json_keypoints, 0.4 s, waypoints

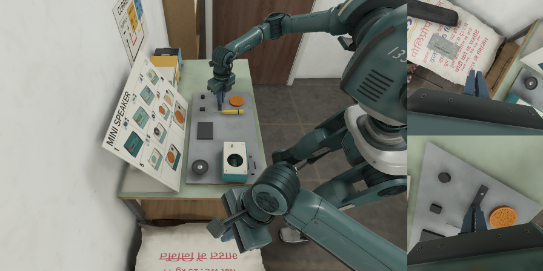R 488 -207 848, 0 0 -100, -76 -65 0, 4. L 488 369 972, 33 10 -94, 31 -95 0, 4. Base. Camera 517 496 1489, 5 -62 -78, -100 -4 -3
{"right": {"points": [488.1, -207.2, 968.2, 497.1, -199.1, 848.2, 478.7, -215.0, 848.2]}, "left": {"points": [447.8, 356.9, 1084.1, 491.3, 357.9, 971.6, 483.9, 380.6, 971.5]}, "base": [0.0, 0.0, 0.000]}

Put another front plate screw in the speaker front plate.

{"right": {"points": [488.2, -203.3, 984.1, 495.9, -196.5, 864.1, 480.5, -209.7, 864.1]}, "left": {"points": [448.0, 357.0, 1084.2, 491.7, 356.5, 971.6, 483.5, 382.1, 971.5]}, "base": [-0.2, 0.0, 0.000]}
